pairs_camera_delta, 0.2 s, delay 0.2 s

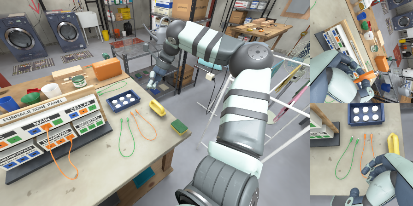R -36 -56 556, -45 89 -11, -12 6 99, 20, tips 13 17 91, 14 62 92, 5 37 62, -8 34 55. L -441 -3 120, 29 -71 64, 61 -38 -70, 3, tips 15 -27 90, 16 -47 92, 5 -38 53, -8 -36 48. Base. Head -43 43. Camera 686, 0 -73 -68

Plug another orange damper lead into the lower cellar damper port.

R: position x=+0 y=+0 z=+0 grip=+1 thumb thumb_x=+0 thumb_y=+0 thumb_z=+0 index index_x=+0 index_y=+0 index_z=+0 middle middle_x=+1 middle_y=+0 middle_z=+0 ring ring_x=+0 ring_y=+0 ring_z=+0 | L: position x=+0 y=+0 z=+0 grip=-3 thumb thumb_x=+0 thumb_y=-5 thumb_z=-2 index index_x=+1 index_y=+6 index_z=-3 middle middle_x=+0 middle_y=+0 middle_z=-1 ring ring_x=+0 ring_y=+0 ring_z=-1 | base forward=+0 left=+0 turn_left=+0.0
